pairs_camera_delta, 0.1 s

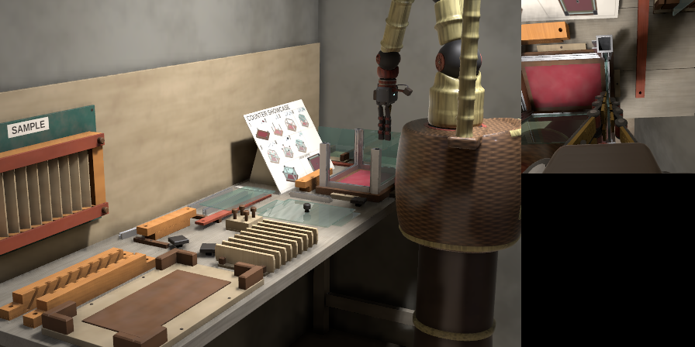R 456 -141 2729, 0 97 24, 51 -21 83, 3. Base. Camera 1556, -1 -97 -25

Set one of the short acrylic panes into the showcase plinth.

position x=+0 y=+13 z=+3 rotation rx=+0.2 ry=+0.0 rz=+0.0 grip=-3 | base forward=+0 left=+0 turn_left=+0.0
